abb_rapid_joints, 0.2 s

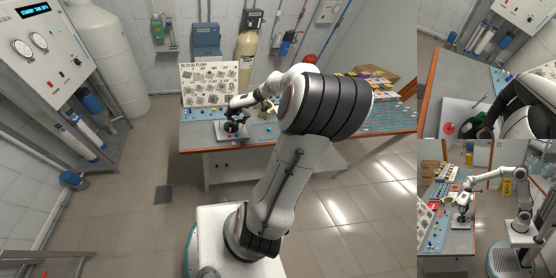R joints 23 16 102 22 75 -125, 586 -73 112, 2 0 -100, 50 87 1, 0, tips 24 52 154, 26 80 156, 9 64 89, -15 61 79, -31 59 72. Torso joints 459. Base. Camera 17 147 671, 63 -7 -77, -11 -99 0
MoveAbsJ [22.9,15.6,102.5,21.7,74.7,-124.5], vmax, fine, tool0;
g_MoveTo 0.0;
Set_thumb [24.4,51.6,153.8];
Set_index [26.2,80.1,156.4];
Set_middle [9.0,64.0,88.6];
Set_ring [-14.6,60.9,79.3];
Set_little [-31.4,59.4,72.1];
Set_torso [459.5];
Set_base [0.0,0.0,0.0];

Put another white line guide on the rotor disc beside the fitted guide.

MoveAbsJ [23.6,17.0,103.5,21.9,73.7,-125.9], vmax, fine, tool0;
Set_thumb [25.2,56.7,151.9];
Set_index [27.1,74.3,153.5];
Set_middle [9.0,64.0,88.5];
Set_ring [-14.9,61.3,79.0];
Set_little [-30.4,58.8,72.3];
Set_base [0.1,0.0,0.0];
